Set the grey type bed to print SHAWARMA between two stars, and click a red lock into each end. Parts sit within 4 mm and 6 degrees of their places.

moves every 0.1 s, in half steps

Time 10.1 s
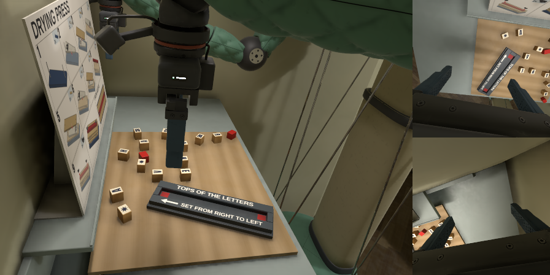C531 R428575489500600500491500600110e546565505 L491561340500600500491500600110e608504290

R503496501 L503496503500500500460
L500500504498498501460
L495506508497494503460
R501498504 L485520516495488508460
L475536524492480512460
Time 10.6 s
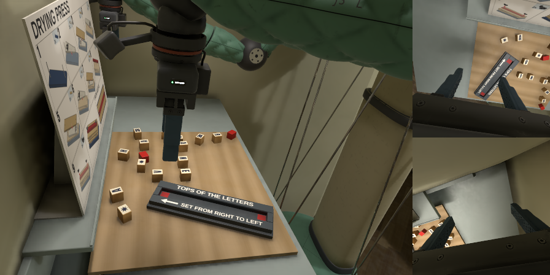C531 R428575489500600500491500600110e546565505 L489565342496600497485502599070e607507291

L466554530490474514471
L461566534490470519500
L459576539489466521500
L459576539489468523500
L458582537490468525500
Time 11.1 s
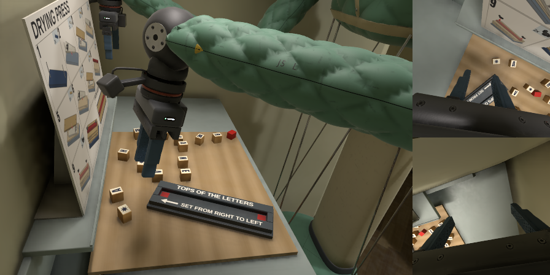C531 R428575489500600500491500600110e546565505 L477585351481597485456506590041e601523301

L460584536490468525500
L464578535493472522500
L470568528494478519500
L479550518497484514500
L488532513497490510500
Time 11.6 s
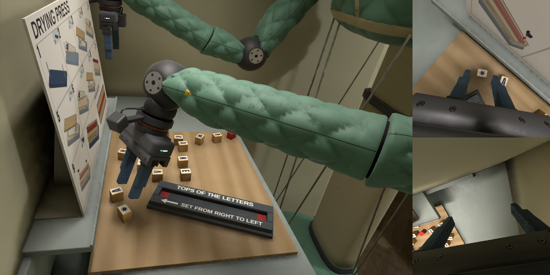C531 R428575489500600500491500600110e546565505 L469602358471592475438501578041e598540314

L496516508498494507500
hold
L503498501
hold
hold
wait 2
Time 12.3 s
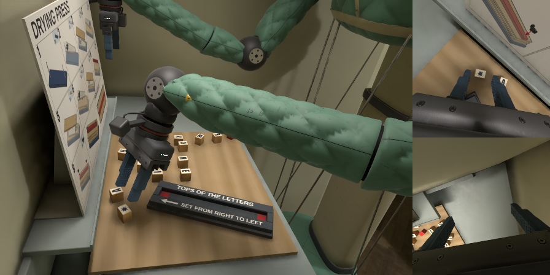C531 R428575489500600500491500600110e546565505 L468605359469591474436500577041e598542315

L503492503e487496500
Le487496500
hold
hold
L501500502
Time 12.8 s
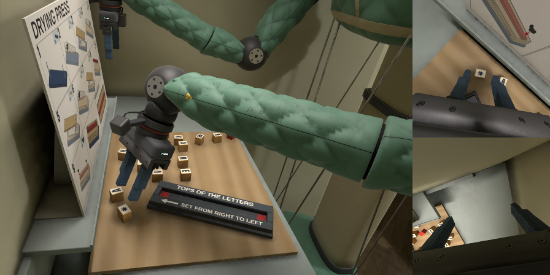C531 R428575489500600500491500600110e546565505 L468605359469591474436500577041e597541314

L501508502
L499516503
L498522501
L495530498
L494532496
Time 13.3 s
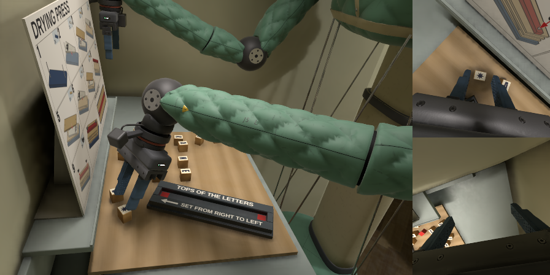C531 R428575489500600500491500600110e546565505 L467612358469591474436500577041e597543316

L497530497
L497524499
L499518498
L500508500500500500460
L501502502
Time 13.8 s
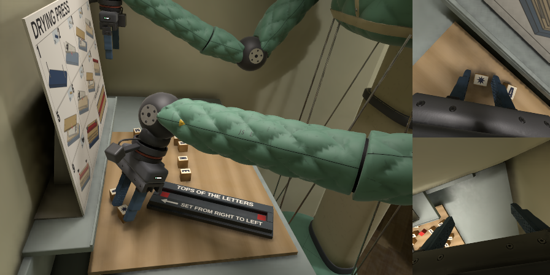C531 R428575489500600500491500600110e546565505 L466617357469591474436500577041e597546319

hold
hold
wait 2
L503494501
L503480501
L503464501
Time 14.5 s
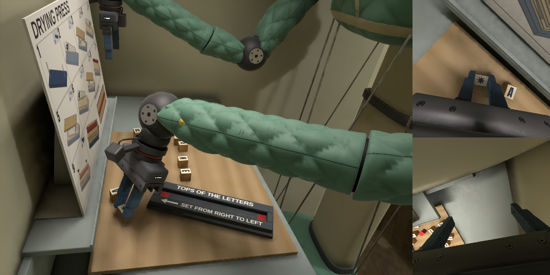C531 R428575489500600500491500600110e546565505 L466616357469591474436500577025e597545318

L507446502500502500500
L518438504499506498500
L541446506501516497500e515466467
L565462508503526497500e535458455
L587478510503534497500e553450448
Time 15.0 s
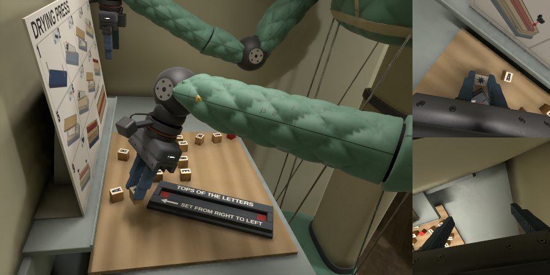C531 R428575489500600500491500600110e546565505 L474604358467592478445500584025e603537309

L603488513502540495500
L612494514501544497500
L610498515502544499500
L611502512502542499500
L614504513502544499500
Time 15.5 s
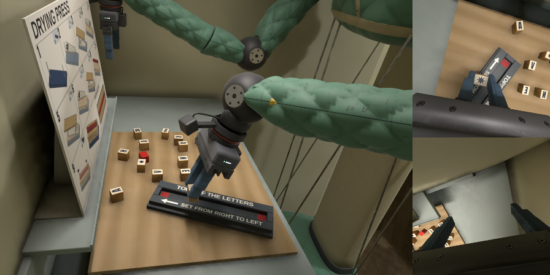C531 R429575489500600500491500600110e546565505 L503603361463593493481500598025e622517294

L610506515501544502500
L603506513501542504500
L591508511501536504500
L576508508499528503500
L550508507499518503500
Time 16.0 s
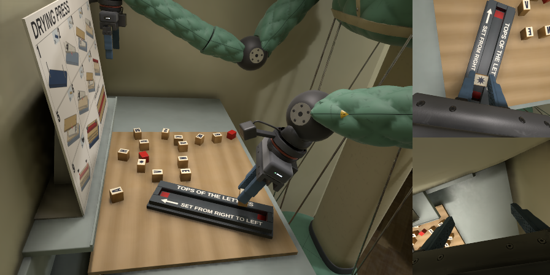C531 R429575489500600500491500600110e546565505 L529605364461592507517500599025e634497285

L531506503501512502500
L516502503
L505498502500502500500
hold
hold
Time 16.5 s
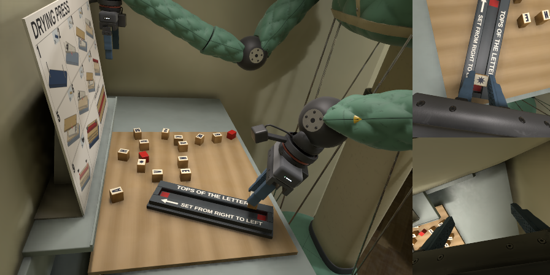C531 R428575489500600500491500600110e545565505 L533606364461591509522500597025e635494285

L505506502
L507516502497498499500
L505522502
L504524500
L507520502
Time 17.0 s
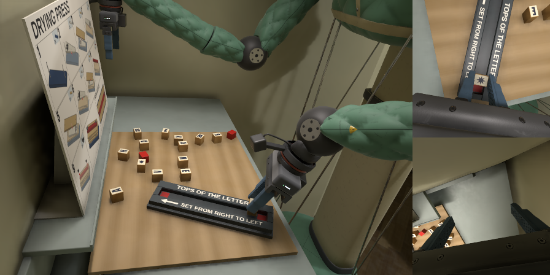C531 R428575489500600500491500600110e545565505 L533612364461592508521500598025e636498286

L509514501
L507510502
L505506502500500500516
hold
hold
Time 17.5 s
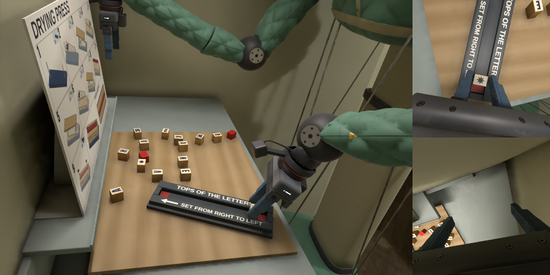C531 R428575489500600500491500600110e545565505 L534614364461592508521500598041e636500286

L503498501
L503496501
L503486501
L501474504
L496464508e487484494
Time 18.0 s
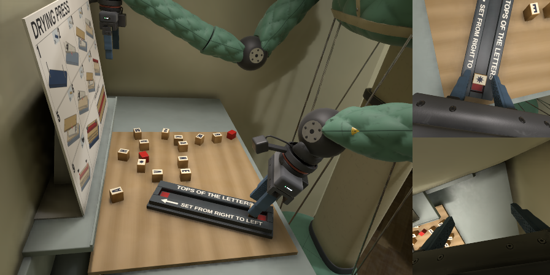C531 R428575489500600500491500600110e545565505 L534611364461592508521500598041e636498286

L491460516499500498500
L479468536500498496500
L465480556499498492500
L449488576498496490500
L438492591500496487500
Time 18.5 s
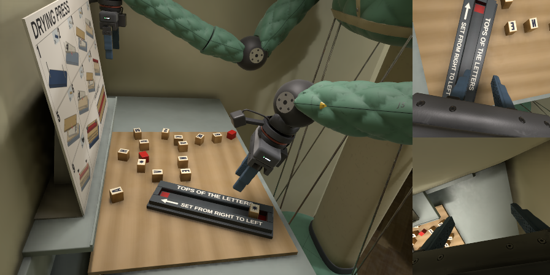C531 R428575489500600500491500600110e545565505 L526605375466594507519500598041e629508289

L433494600499496485500
L434496597496496484500
L434496599497494486500
L434498599499494485500e398590583
L434500599499496485500
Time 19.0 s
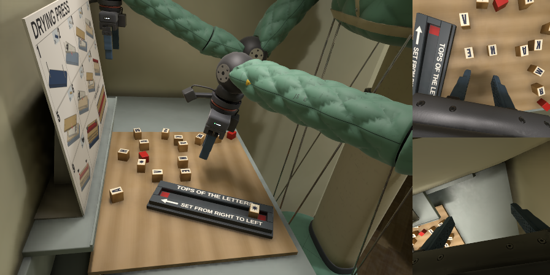C531 R428575489500600500491500600110e546565505 L507605402479598505515498599041e606538309

L434502597497496486500
L434506599497494486500
L434506597497494486500
L436508596497496486500
L439508593498496488500
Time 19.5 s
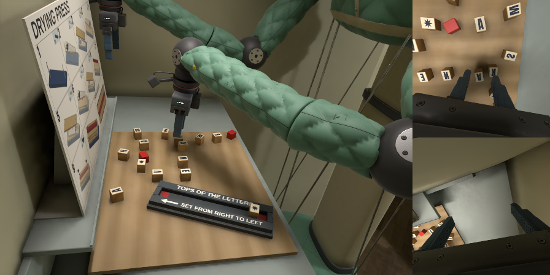C531 R428575489500600500491500600110e546565505 L487608430494600501510499599041e580554335

L448506579497496491500
L459506562497496493500e437510571
L472504545498498494500
L486502525
L494500513
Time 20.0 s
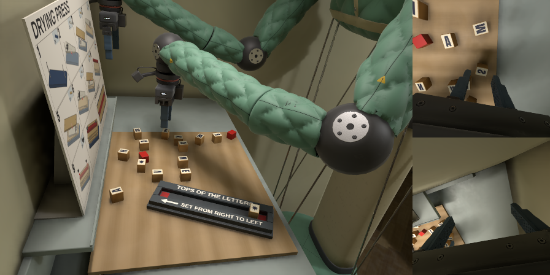C531 R428575489500600500491500600110e546565504 L478610443500600499508501600041e566557352

hold
L503498501500498500500
hold
L501498502500500500500
L501498502
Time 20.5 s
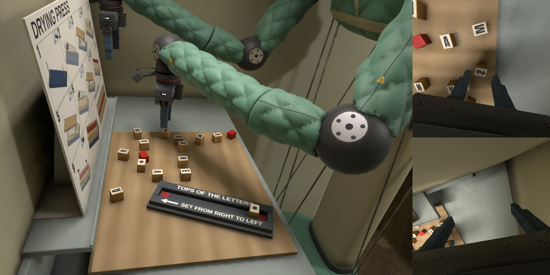C531 R428575489500600500491500600110e546565504 L478610443500600500507500600041e566558352

L503510501
L503524501
L503530501
L501528502
L501522502
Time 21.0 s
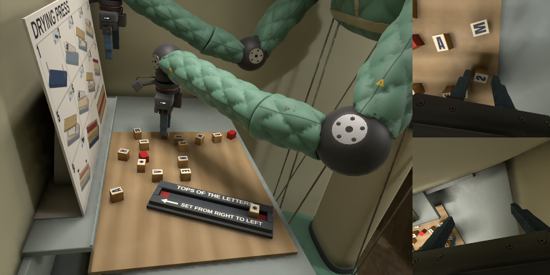C531 R428575489500600500491500600110e546565504 L478617443500600500507500600041e567559353

L503512501
L503504503
hold
hold
L503496501500500500460
hold
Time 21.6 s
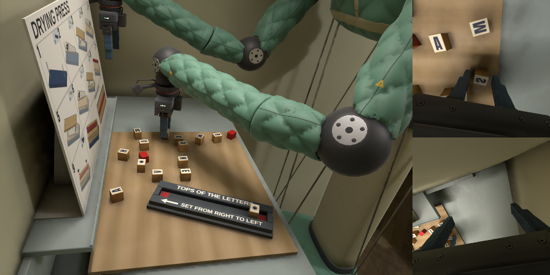C531 R428575489500600500491500600110e546565504 L478618443500600500507500600041e568560354

hold
hold
L501496504
L501482504
L503466501
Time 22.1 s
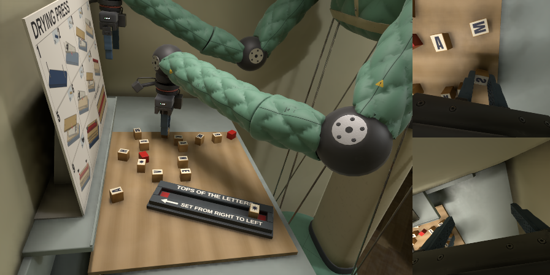C531 R428575489500600500491500600110e546565504 L478617443500600500507500600025e568559354

L505450496
L510440488
L522446468500502500500
L536464448
L550480428500504500500e539476432
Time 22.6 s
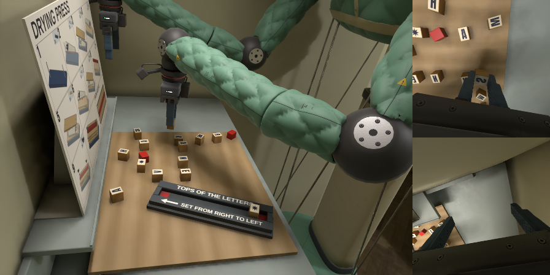C531 R428575489500600500491500600110e546565504 L484605434500600500509500600025e571556345

L560486414500506500500
L562492409
L563494406499504498500
L564496408499506498500
L563496411500506500500
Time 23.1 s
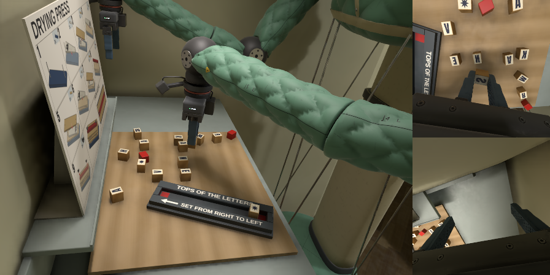C531 R429575489500600500491500600110e546565505 L501603408500600500514500599025e589546322

L562498409500506500500
L563502406
L562504409499504498500
L562504409500506500500e562430437
L562506409500506500500e561424439
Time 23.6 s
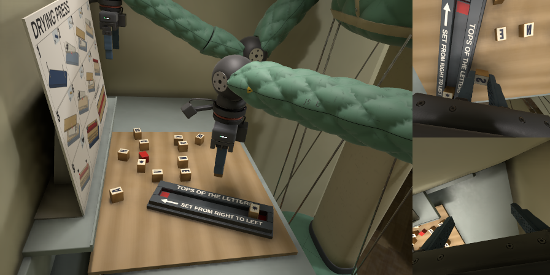C531 R428575489500600500491500600110e546565505 L516604385500600500518500598025e609529302

L558506414
L551506425497504499500
L542504440
L528504460500502500500
L519502476
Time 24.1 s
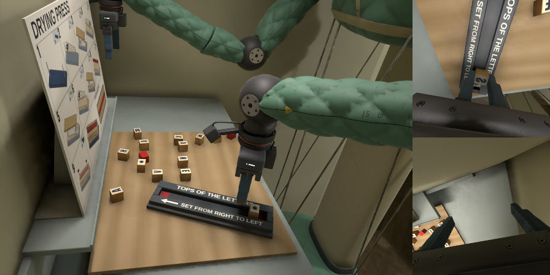C531 R428575489500600500491500600110e546565505 L528607366500600500521500598025e622512292

hold
L504498499
hold
hold
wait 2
L503508503
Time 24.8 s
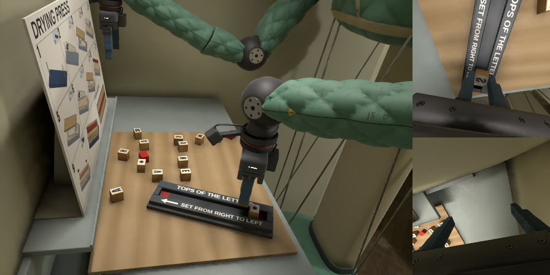C531 R428575489500600500491500600110e546565505 L529607365500600500521500598025e623511291

L505520502499502503500
L505524502
L504522500
L504518500
L505514502
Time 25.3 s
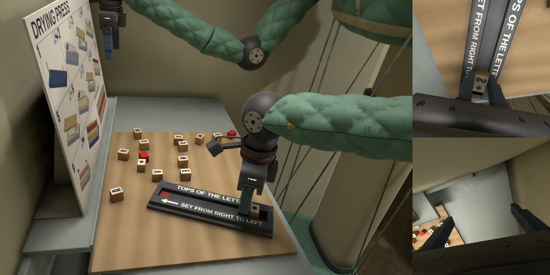C531 R428575489500600500491500600110e546565505 L530614365499600500522500598025e623514292

L505508502
L504504500500500500516
L503502501
hold
hold
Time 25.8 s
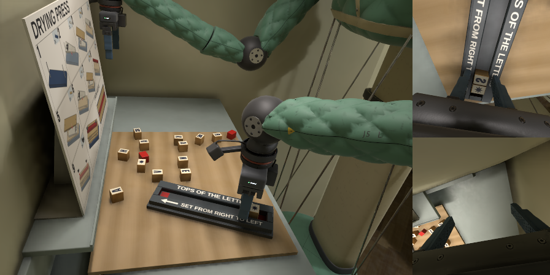C531 R428575489500600500491500600110e546565505 L530616365499600500522500598041e624515292

L503494501
L503484501
L501472504
L496462506
L485460512501498502500
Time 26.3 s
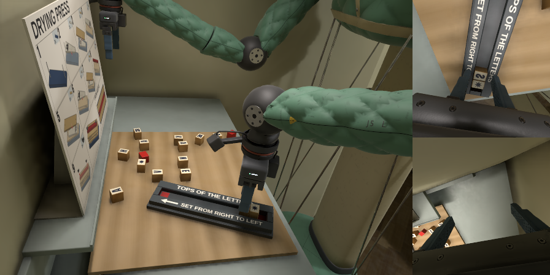C531 R428575489500600500491500600110e546565505 L529610365499600500522500598041e623513292

L466466523500498506500
L446478537501498508500
L423488552501498508500
L407490560502496510500
L401492567502496512500
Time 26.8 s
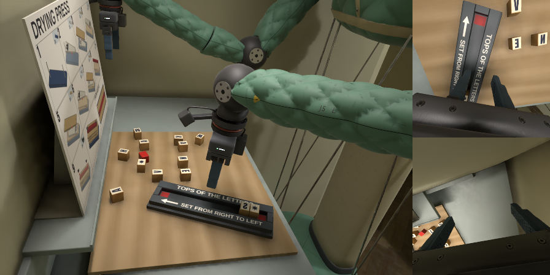C531 R428575489500600500491500600110e545565505 L510606377491600501519500598041e613524299

L403494566500496513500
L399496567501496515500e422562561
L399498567501496515500
L402500564503496514500
L402504564503498514500
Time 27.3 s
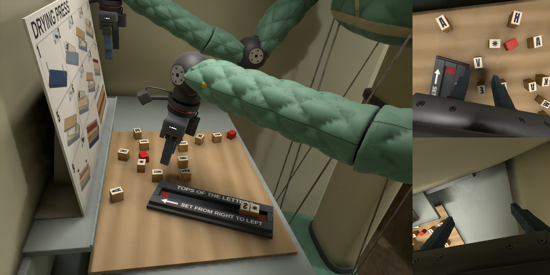C531 R428575489500600500491500600110e546565505 L482606395480598503515500599041e595540314

L402506564501498515500
L408506562500496513500
L423506552502496510500
L439506542501498508500
L457504529501498508500
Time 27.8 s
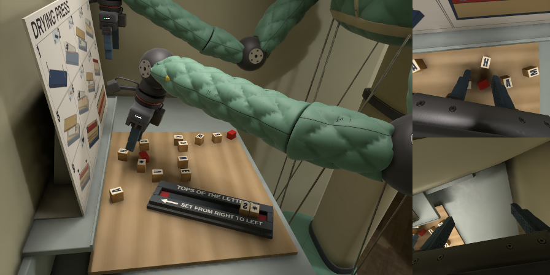C531 R428575489500600500491500600110e546565505 L460609409471596503513501599041e579550331

L477502517
L490500508
hold
hold
L499512503
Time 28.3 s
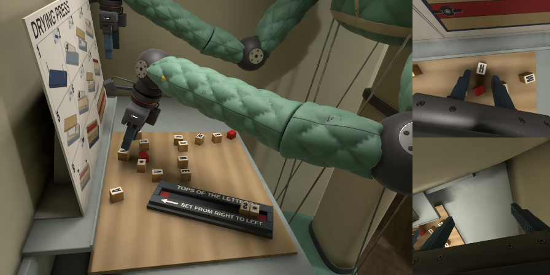C531 R428575489500600500491500600110e546565505 L458609410469595504513500599041e577551334

L494526502
L493532503
L494528502e488504515
L497522503
L497512503501500502460
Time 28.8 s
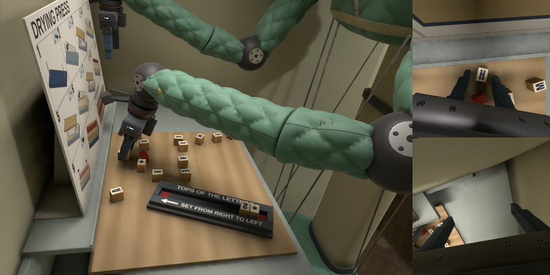C531 R428575489500600500491500600110e546565505 L456618410469595504513500599041e576552336

L501506504
L503500501500500500500
hold
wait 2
L501494502
L501482502
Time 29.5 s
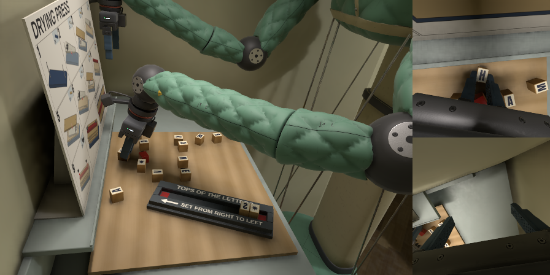C531 R428575489500600500491500600110e546565505 L456618410469595504513500599019e576553337

L503468501
L509454501500504500500
L517448500500508500500
L532462494499518498500
L552482489499530498500
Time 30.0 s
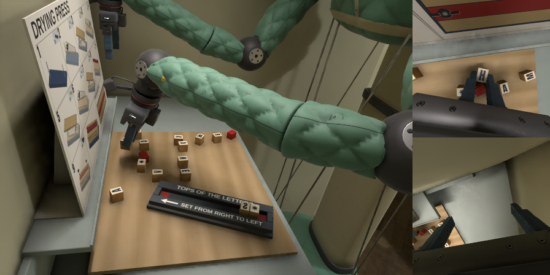C531 R428575489500600500491500600110e546565504 L459609409470595506519500598019e578549331

L572498486499542498500
L584508484500548500500
L576510487502542499500
L562510488502536499500
L540508494500526500500
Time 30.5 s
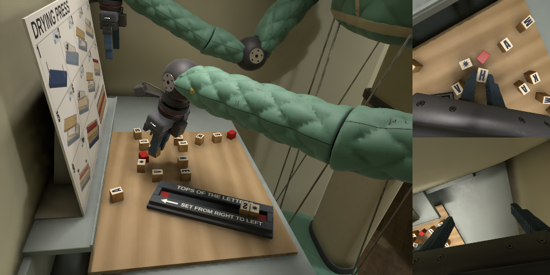C531 R429575489500600500491500600110e546565505 L478610405474595517555500584019e589541317

L525510497500516500500
L513518501
L504526500
L503524501
L503516501
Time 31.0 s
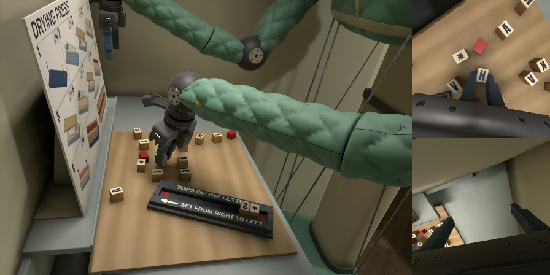C531 R428575489500600500491500600110e546565505 L481616404476595519561500580019e592541317

L503510501
L501504502501500502522
hold
hold
hold
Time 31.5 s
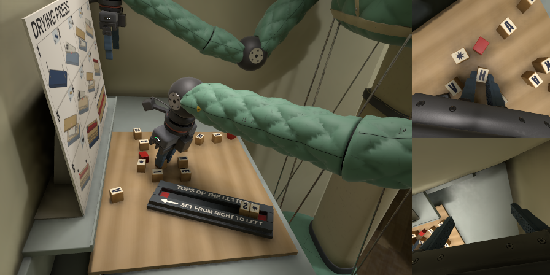C531 R428575489500600500491500600110e546565505 L481618404475595519561500580019e592542317

hold
hold
hold
hold
L503496503
L503488503
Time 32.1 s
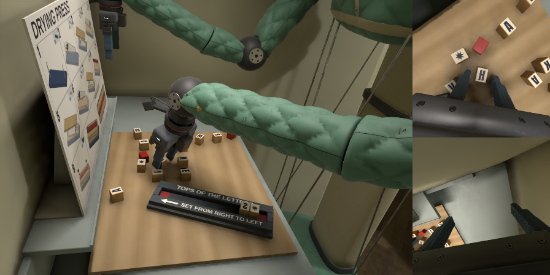C531 R428575489500600500491500600110e546565505 L481618405475595519561500580041e592542317

L503476501e486492497
L501466502499496498500e484490497
L501466502500490496500
L501474502503476490500
L501486502503460486500
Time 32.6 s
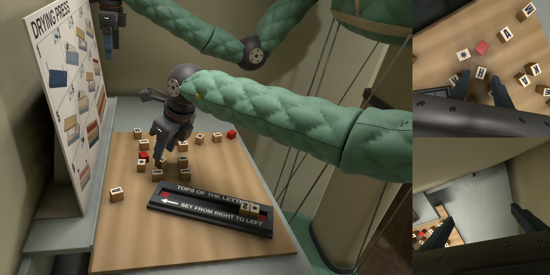C531 R428575489500600500491500600110e546565505 L481611404478596517549496587041e591540316

L501490502504444482500
L499494503505432479500
L499494503503428480500
L501496504501428480500
L501496502499426481500
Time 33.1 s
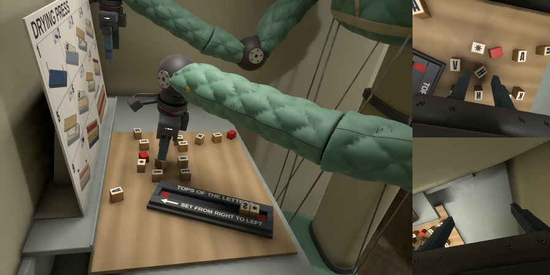C531 R428575489500600500491500600110e546565505 L481611405488599509486489598041e590549324

L501496502497424482500
L501494502496426484500e482532543
L501496502495430487500
L501496502496440489500
L501496502495452491500
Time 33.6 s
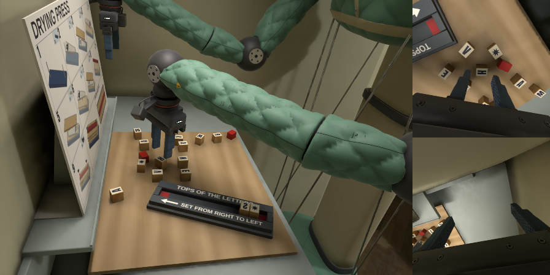C531 R428575489500600500491500600110e546565505 L480610405498600502429497571041e588557335

L501496502496468495500
L501496504497480497500
hold
L500496500500498500500
hold
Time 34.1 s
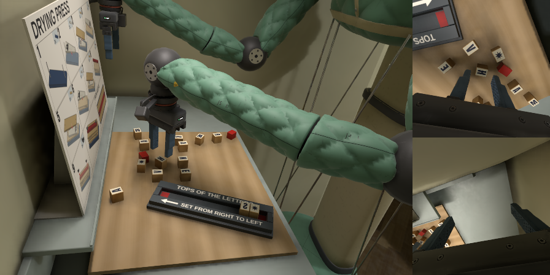C531 R428575489500600500491500600110e546565504 L480610405500600500420500561041e587560338

hold
L503512503
L501524504500498500500
L501530504
L501528504
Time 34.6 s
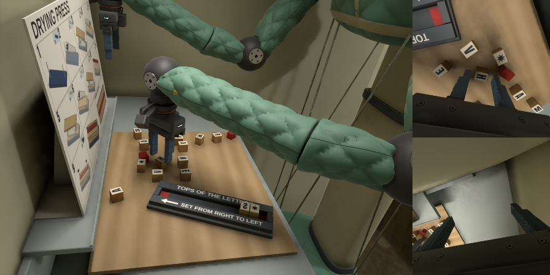C531 R428575489500600500491500600110e546565505 L480616405500600500420500560041e588561339

L503520503
L503510501498500501460
L501504502
hold
hold
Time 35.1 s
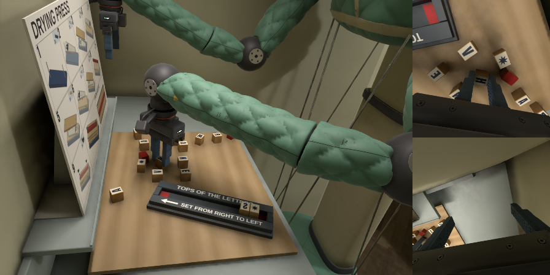C531 R428575489500600500491500600110e546565505 L480619405500600500420501560025e589562340

hold
hold
L503494501
L503480501
L503464501e487488494
L506446498500504500500
